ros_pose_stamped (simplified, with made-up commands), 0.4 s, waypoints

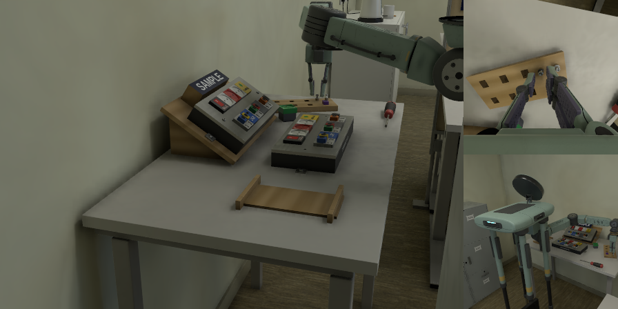R 550 -545 55, 0 0 -100, -100 -1 0, 20. Base. Camera 495 1167 464, 18 -92 -35, -98 -19 -1
pose: {position: {x: 0.5498, y: -0.5451, z: 0.0552}, orientation: {x: -0.710, y: 0.704, z: 0.001, w: 0.002}}
gripper: {position: 0.0203}
base: {forward: 0.0000, left: 0.0000, turn_left: 0.000}

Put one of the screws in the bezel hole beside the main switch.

pose: {position: {x: 0.5498, y: -0.5452, z: 0.0502}, orientation: {x: -0.710, y: 0.704, z: 0.001, w: 0.002}}
gripper: {position: 0.0003}
base: {forward: -0.0001, left: 0.0000, turn_left: 0.000}
